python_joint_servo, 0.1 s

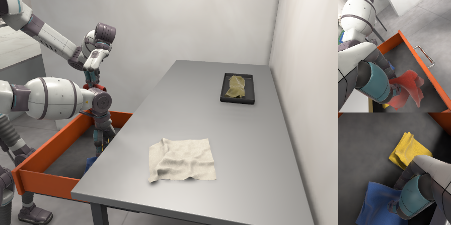R joints 85 33 -94 85 69 -66 -35, 695 -140 766, 9 -54 -84, 4 84 -54, 7, tips 21 39 153, 24 78 155, 9 55 87. L joints 48 34 -28 115 76 -92 -38, 562 100 978, 0 -1 -100, -1 100 -1, 0, tips 23 -49 151, 25 -70 153, 9 -56 78. Torso joints 516. Base. Camera 1188 -982 1435, -22 87 -44, 97 24 0
right.servo_j([1.476, 0.578, -1.635, 1.488, 1.204, -1.153, -0.603])
right.gripper.move(0.007)
right.move_thumb(0.021, 0.039, 0.153)
right.move_index(0.024, 0.078, 0.155)
right.move_middle(0.009, 0.055, 0.087)
left.servo_j([0.844, 0.594, -0.485, 2.014, 1.334, -1.612, -0.669])
left.gripper.move(0.000)
left.move_thumb(0.023, -0.049, 0.151)
left.move_index(0.025, -0.070, 0.153)
left.move_middle(0.009, -0.056, 0.078)
torso.move(0.516)
base.move(0.000, 0.000, 0.000)

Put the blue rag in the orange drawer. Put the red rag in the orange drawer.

right.servo_j([1.480, 0.576, -1.633, 1.491, 1.206, -1.160, -0.600])
right.gripper.move(0.011)
right.move_thumb(0.021, 0.035, 0.153)
right.move_index(0.023, 0.082, 0.155)
right.move_middle(0.009, 0.055, 0.090)
left.move_thumb(0.024, -0.066, 0.145)
left.move_index(0.027, -0.054, 0.147)
left.move_middle(0.009, -0.055, 0.079)
